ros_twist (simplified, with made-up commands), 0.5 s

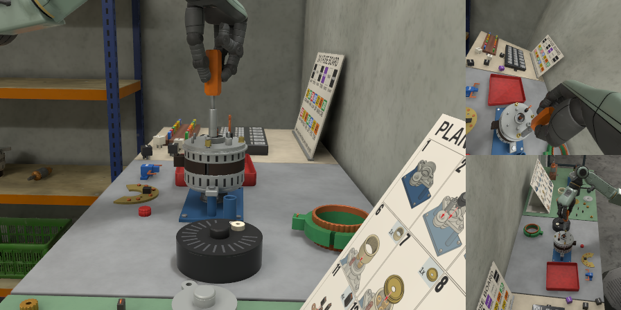R 577 -221 273, 0 0 -100, 92 39 0, 20, tips 18 38 148, 31 76 150, 8 76 150, -13 51 67. Base. Camera 238 -950 323, 45 86 -25, 89 -46 2

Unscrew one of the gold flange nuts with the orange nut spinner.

twist: {linear: {x: 0.045, y: 0.009, z: 0.021}, angular: {x: 0.00, y: 0.01, z: -0.69}}
gripper: {position: 0.004}
thumb: {thumb_x: 0.000, thumb_y: 0.000, thumb_z: 0.000}
index: {index_x: 0.000, index_y: 0.000, index_z: 0.000}
middle: {middle_x: 0.000, middle_y: 0.000, middle_z: 0.000}
ring: {ring_x: 0.000, ring_y: 0.000, ring_z: 0.000}
cmd_vel: {linear: {x: 0.000, y: 0.000}, angular: {z: 0.000}}
